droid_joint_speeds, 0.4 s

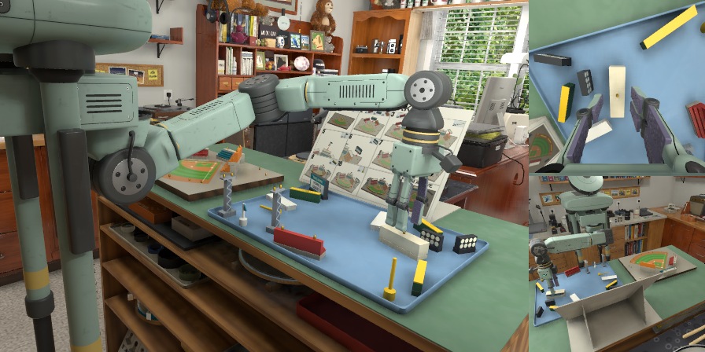R joints -2 110 87 82 70 96 22, 644 -373 74, 0 0 -100, -97 24 0, 44. Torso joints 607. Base. Camera -66 -699 349, 67 69 -27, 73 -68 5

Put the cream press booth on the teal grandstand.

[-0.01, -0.02, 0.01, 0.03, 0.01, -0.02, -0.01, 0.63, 0.000, 0.000, 0.000, 0.000]
